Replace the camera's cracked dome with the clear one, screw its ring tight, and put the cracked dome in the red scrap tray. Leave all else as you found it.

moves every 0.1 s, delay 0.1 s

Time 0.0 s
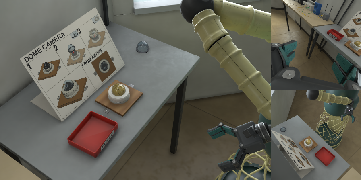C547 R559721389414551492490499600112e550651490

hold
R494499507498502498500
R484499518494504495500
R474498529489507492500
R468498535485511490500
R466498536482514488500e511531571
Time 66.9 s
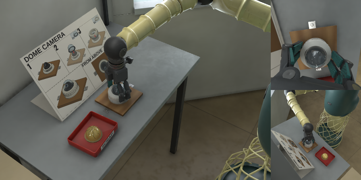C547 R477744479500600500547500412088e569673556

R500501500500546500500e500487497
R500501500500549500500
R500501500500550500500
R500501500500550500500
R500501500500549500500
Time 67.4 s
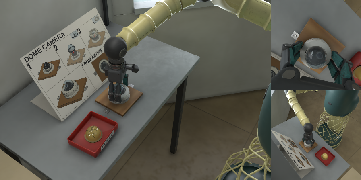C547 R477744479500600499465499406088e569668555

R500501500500550500500
R500501501500550500500
R500501501500550500500
R500501501501551500500
R501501501501551500500
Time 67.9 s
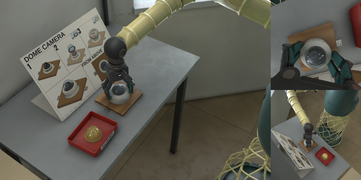C547 R477744479500600499404500474088e569663553

R501501501500551500500
R501501501500552500500e500492497
R501501501500552500500
R502501501500553500500
R502501500500552500500
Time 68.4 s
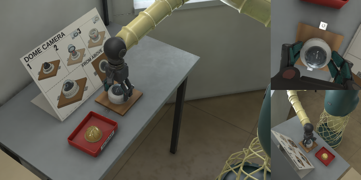C547 R477744479500600500425500566088e569657551

R502501500500552499500
R502501500500552499500
R502501500500552499500
R502501500500552500500
R502501499500552500500
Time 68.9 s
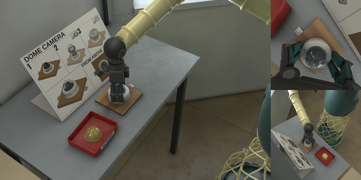C547 R477744479500600500515500599088e569650547

R502501499500552500500
R502501499500552500500
R502501499500553500500
R502501498500553500500
R501501498500554500500
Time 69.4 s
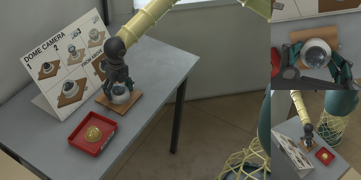C547 R477744479500600500591500541088e569641541

R501501498500554500500
R501501498500555500500
R501501498500554500500e500473471
R501501498500551500500e500471466
R501502497501540499500e500468453
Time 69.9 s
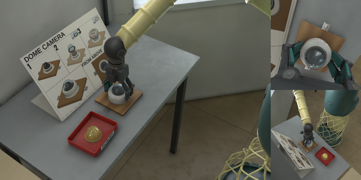C547 R477744479500600499582500443088e570629531

R501502498501529499500e500463433
R500501498501521499500e500469433
R500501499501512500500
Re500495484
hold
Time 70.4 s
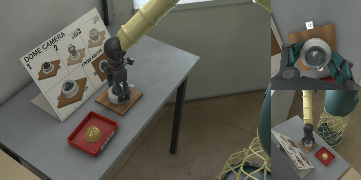C547 R477744479500600499542499409088e570615506

hold
R500500499501498500514
hold
R500499499501497500500
R500499499500495500500e500503510
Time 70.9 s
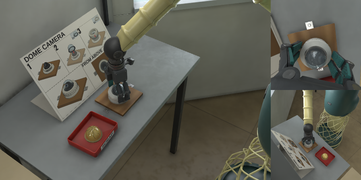C547 R477744479500600499543499410098e570614504

R500500500500484500500e500508523
R500500501500470500500
R500499500500458500500
R500500499500450500500
R500500500500446500500
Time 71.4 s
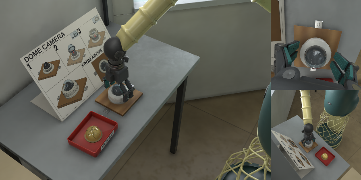C547 R477744479500600500577500436102e570618515

R500500501499446500500
R500500500499446500500
R500500499500446500500
R500500499500446500500e499518520
R500500500500446500500
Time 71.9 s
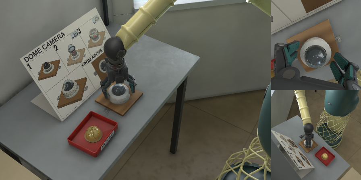C547 R477744479500600500594500534102e569629531

R500501500500449500500e500513513
R500500500500453500500
R500500499500452500500
R500500500500449500500e500517514
R501501501499447499500
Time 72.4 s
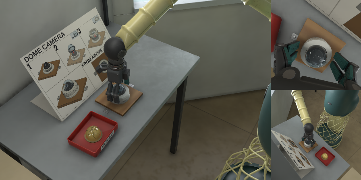C547 R477744478500600500525500597102e569638539

R500500500500448500500
R500500500500449500500
R500499499500448500500
R500500499500448500500
R500501500500448500500
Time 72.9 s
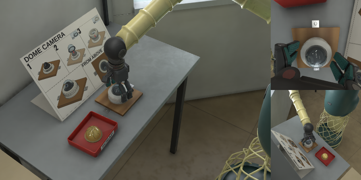C547 R477744479500600500432500573102e569648546

R500500500500449500500e500512507
R501500500500448499500
R500500500500448499500
R500500500500448500500
R500500500500448500500
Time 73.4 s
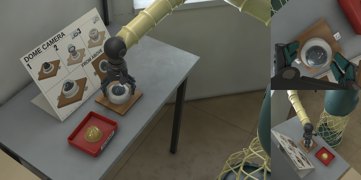C547 R477744479500600500401500483102e569656550

R500499499500448500500
R500500500500448500500
R500500500500449500500
R501500500500448500500
R500500499500449500500
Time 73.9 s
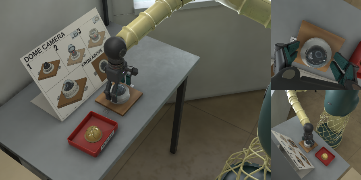C547 R477744479500600500460500408102e569662553

R500500499500450500500e499528507
R500500500500454500500e499535508
R500502501500460500500
R500500500500473500500
R500499499500489500500
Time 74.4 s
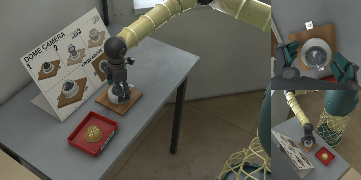C547 R477744479500600499547499412102e569674556

hold
hold
R500500500500500500481
hold
hold
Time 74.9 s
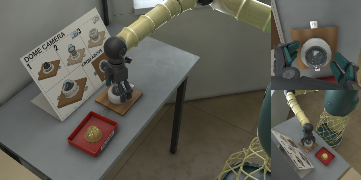C547 R477744479500600499556499417102e569674556

hold
hold
R501500499501509500500
R501500499501521500495
R501500499500534500500
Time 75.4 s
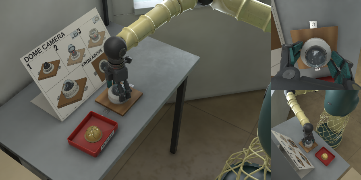C547 R477744479500600500552500414088e569674556

R500500500500544501500
R500500500500549500500e500495499
R500500500501549500500
R500500500501550500500
R500500500500550500500
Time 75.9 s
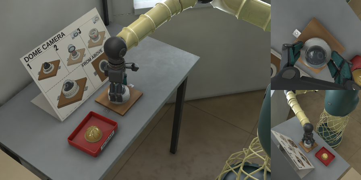C547 R477744479500600499474499403088e569671555

R500500500500550500500e500496499
R500500500501550500500
R500500500500550500500
R500500500500550500500
R500500500500550500500
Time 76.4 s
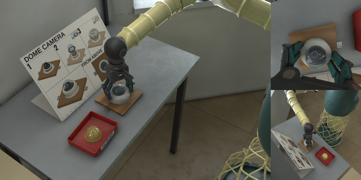C547 R477744479500600500406500465088e569667554

R501500500500549500500
R501500500500550500500
R501500500500550500500
R501500500500550499500
R501500500500551499500
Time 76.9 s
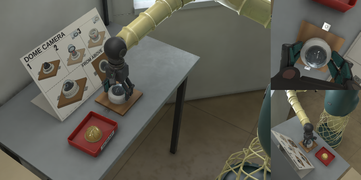C547 R477744479500600500417500556088e569662553

R501501500500552499500e500491496
R501501500500552500500
R501501500500552500500
R501501500500552499500
R501501500500552499500
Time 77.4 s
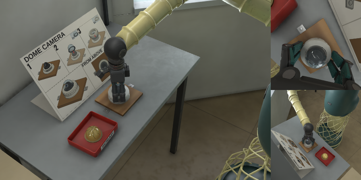C547 R477744479499600500501500600088e569656550

R501501499500553500500
R501501499500553500500
R501501499500552500500
R501501499500552500500
R501501499500552500500
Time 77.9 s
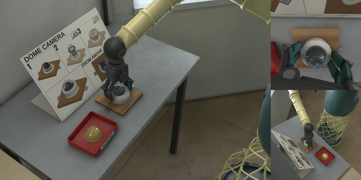C547 R477744479500600500585500553088e569647546

R501501499500550500500e500486491
R501501499500542500500
R501501499500533500500
R501501499500527500500
R501501499500523500500
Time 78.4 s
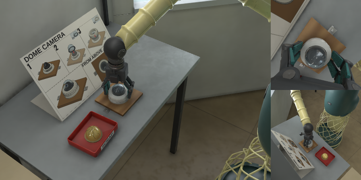C547 R477744479500600499596500471088e569640541

R501501499501519500500
R501501499501517500500
R501501499500514500500
R501501499500512500500
R501501499500509500500
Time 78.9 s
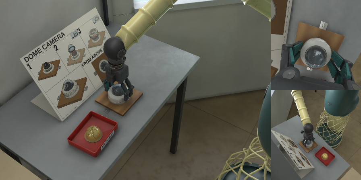C547 R477744479500600500581500441088e569637538

R500500499500506500500
R500500499500504500500
R501500499500504500500
R501500499500504500500
R501500499500504500500
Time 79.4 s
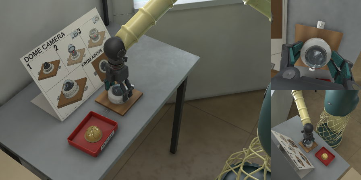C547 R477744479500600500575500434088e569635537

R500500499500504500500
R500500499500504500500
R500500499500504500500
R500500499500504500500
R500500499500505500500
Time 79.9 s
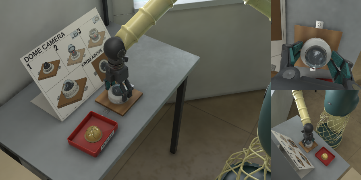C547 R477744479500600500572500430088e569635537

R500500500500500500500
hold
hold
hold
hold
R500500500500500500524
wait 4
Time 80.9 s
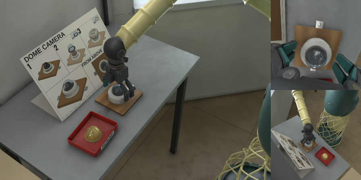C547 R477744479500600500572500430112e569635537

hold
Re500496496
Re501485486
Re500477476
R501499499e500476472
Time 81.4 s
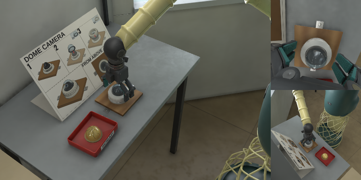C547 R477744479500600500572500430112e569632534

Re500478471
Re501480471
Re501481470
Re500483469
Re500485470
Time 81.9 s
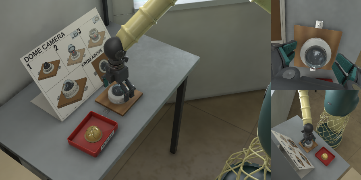C547 R477744479500600500572500430112e570620518

R500491501
R500477500e508490504
R501466500500498503500e515484510
R503462501501495507500e521475507
R506463499501493510500e526470506
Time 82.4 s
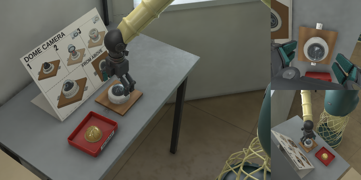C547 R477734479497600500573502432112e573613513

R508469500501492512500e528469505
R511476501501491513500
R512479501501491513500
R513481499502491513500e529471493
R513482499502491513500e529470485
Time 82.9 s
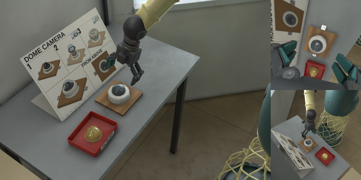C547 R483719479473596500580522445112e589596515

R514483500503492513500e529472482
R515483500503492513500e529473480
R516483501503492513500e529473473
R516483500504492513500e530474462
R518483500505492513500e531475450
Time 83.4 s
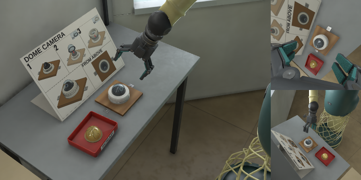C547 R491709479450586499579546460112e605580504

R521482500505493513500e531477438
R520483500504494511500e528483440
R516486500503496508500e522490455
R510492501502498505500e513495476
Re505498492
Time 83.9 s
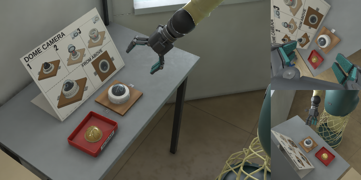C547 R500700479433574499572564472112e620570475

hold
hold
hold
R500499500
hold
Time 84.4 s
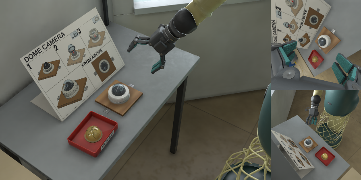C547 R501700479433574499571565473112e621570473

hold
hold
hold
hold
hold
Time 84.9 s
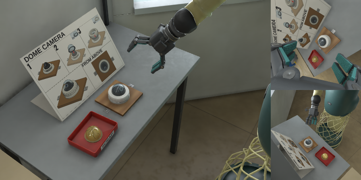C547 R501700479433574499571565473112e621570473

hold
hold
hold
hold
hold
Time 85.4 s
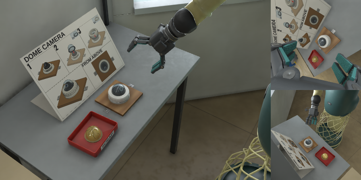C547 R501700479433574499571565473112e621570473

done
